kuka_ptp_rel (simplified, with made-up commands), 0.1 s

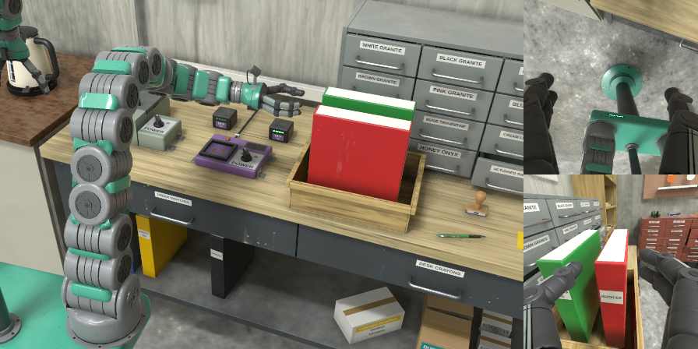R joints 0 8 -2 26 93 -28 37, 604 -532 905, 10 -99 -4, -99 -10 0, 68, tips 0 -43 145, 12 42 147, -12 42 147. L joints -5 2 4 18 -9 33 100, 493 233 879, 0 1 -100, 13 -99 -1, 126, tips 0 75 145, 12 -74 147, -12 -74 147. Camera -753 -781 1648, 79 20 -58, 26 -97 2

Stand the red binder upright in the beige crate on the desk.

END
